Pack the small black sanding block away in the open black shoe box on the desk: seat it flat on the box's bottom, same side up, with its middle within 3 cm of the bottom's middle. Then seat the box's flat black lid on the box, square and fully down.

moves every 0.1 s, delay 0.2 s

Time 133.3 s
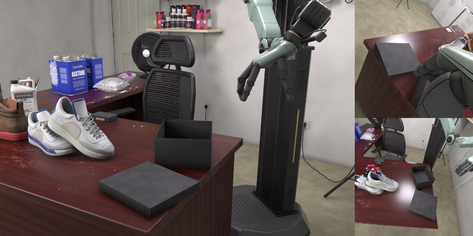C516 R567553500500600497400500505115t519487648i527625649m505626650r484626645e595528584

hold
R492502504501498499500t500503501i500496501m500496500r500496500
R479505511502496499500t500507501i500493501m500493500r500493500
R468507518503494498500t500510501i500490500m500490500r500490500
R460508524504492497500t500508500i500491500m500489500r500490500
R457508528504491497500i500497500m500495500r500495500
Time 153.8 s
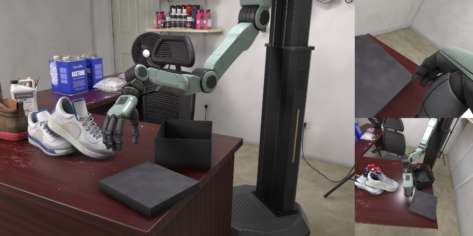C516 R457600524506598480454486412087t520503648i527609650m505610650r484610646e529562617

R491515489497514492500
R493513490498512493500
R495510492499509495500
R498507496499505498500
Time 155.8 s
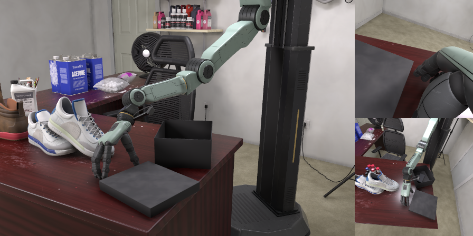C516 R454619514518594472428493431115t519487647i527623650m505625650r484626646e525550609

R521500481
R521500481
R518500483
R516499485
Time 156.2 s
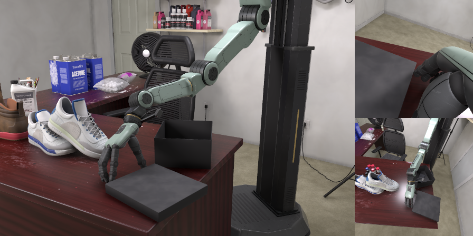C516 R461619507518594472428493431115t519487647i527623650m505625650r484626646e530552606

R513499488
R511500490
R507500494
hold
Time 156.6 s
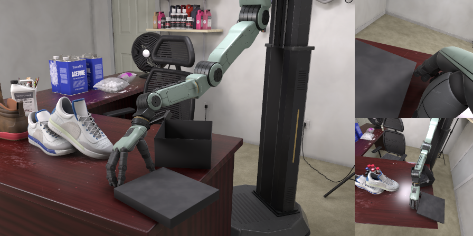C516 R468619501518594472428493431115t519487647i527623650m505625650r484626646e534553603

R500500500
hold
R499497501t500502500i500499500m500499499r500499500
R496487504t500505501i500495500m500495499r500495500
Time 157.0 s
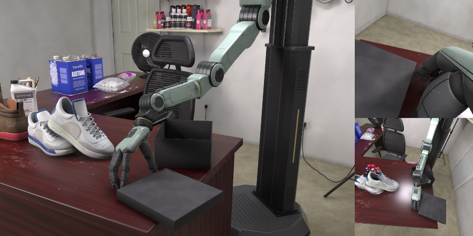C516 R470619499518594472428493431115t519487647i527623650m505625650r484626646e535553602

R493476507t500508501i500493500m500492500r500492500
R498470506502497503500t500510501i500493499m500490501r500490500
R507473503505494506500t500511500m500489500r500490500
R513483500507492509500t500511500i500495499m500489500r500489500
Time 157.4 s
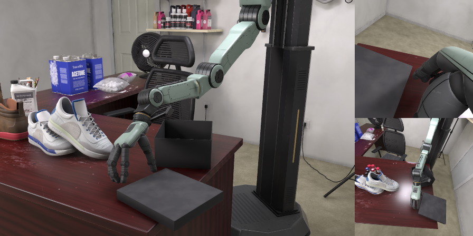C516 R469615500518594472428493431110t520490648i527616652m505622649r484622646e535555604

R516493499508490512500t500510500i500493500m500490500r500490500
R517498499509488513500t500505500i500496500m500495500r500496500
R516497499509488512500t500503500i500496500m500496500r500497500
R517497499508489512500t500504500i500499500m500499500
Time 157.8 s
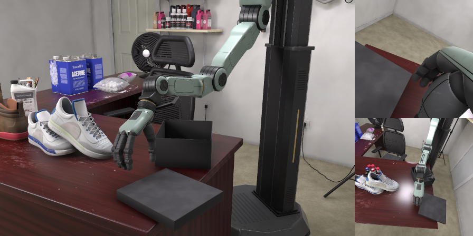C516 R473606501507598482438490422083t520505649i527608650m505607650r484607646e539559604

R517497499508489512500t500514500i500493500m500496500
R517497499509488512500t500501500i500499500m500499500
R516496499509489512500t500497500
R517497499509489512500i500502500m500501500
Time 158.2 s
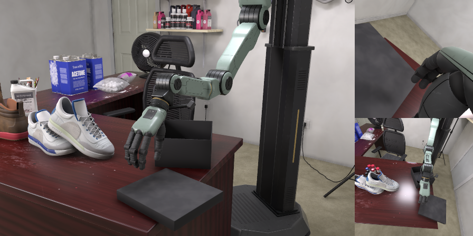C516 R479605502492599493452490413076t520510649i527605650m505604650r484605646e545562602

R517497498509488511500m500501500
R516497499509488511500
R516497499509489512500
R516498500509489512500
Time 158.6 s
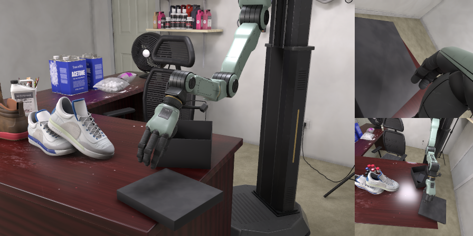C516 R485603502473596504470495405074t519510649i527604650m505603650r484605646e551564601

R517498500509489511500
R517498500509488511500
R516499500509488511500
R516500500510489512500
